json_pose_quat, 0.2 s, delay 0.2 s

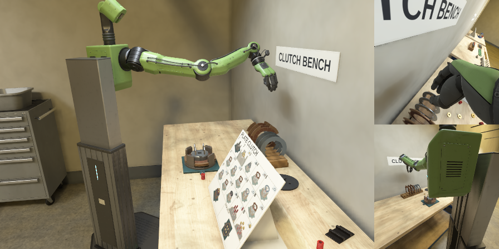R 356 -791 365, 16 -14 -98, -69 -72 -1, 13, tips 15 33 125, 24 61 125, 6 60 126, -10 40 66. Base. Camera -1036 -1128 646, 81 50 -32, 51 -86 -5
{"arm": {"position": [0.356, -0.791, 0.365], "rotation": [0.037, 0.923, -0.371, 0.101], "gripper": 0.013, "thumb": [0.015, 0.033, 0.125], "index": [0.024, 0.061, 0.125], "middle": [0.006, 0.060, 0.126], "ring": [-0.010, 0.040, 0.066]}, "base": [0.000, 0.000, 0.000]}

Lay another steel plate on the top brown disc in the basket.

{"arm": {"position": [0.354, -0.792, 0.365], "rotation": [0.038, 0.923, -0.371, 0.099], "middle": [0.006, 0.060, 0.125], "ring": [-0.010, 0.041, 0.066]}, "base": [0.000, 0.000, -0.119]}
